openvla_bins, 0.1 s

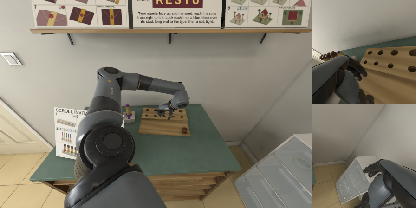R 515 129 167, 0 80 60, 79 -37 49, 96, tips 17 -13 122, 29 106 123, 6 107 125, -18 107 121. L 62 83 719, -1 80 60, 75 40 -52, 47, tips 17 -15 123, 26 -78 125, 6 -79 124, -13 -40 66. Base. Head 52 37. Camera 634, 0 -80 -60

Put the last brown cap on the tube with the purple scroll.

128 128 128 128 128 128 255 128 128 128 128 128 128 128 128 128 128 128 128 145 135 127 128 128 128 125 128 128 128 128 128 128 128 128 128 128 128 128 128 128 128 128 128
